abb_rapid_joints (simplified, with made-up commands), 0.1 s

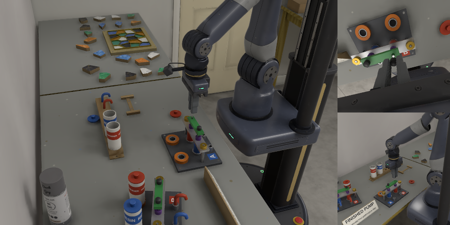R joints -16 7 116 0 57 16, 328 76 152, 0 0 -100, -1 -100 0, 13. Torso joints 420. Base. Camera 702 975 808, -25 -78 -57, -96 30 2
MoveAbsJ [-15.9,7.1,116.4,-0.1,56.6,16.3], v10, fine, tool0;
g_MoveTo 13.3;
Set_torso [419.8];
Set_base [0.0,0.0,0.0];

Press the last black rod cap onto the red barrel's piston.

MoveAbsJ [-15.9,7.5,116.8,-0.1,55.9,16.2], v20, fine, tool0;
g_MoveTo 7.4;
Set_base [0.1,0.0,0.0];
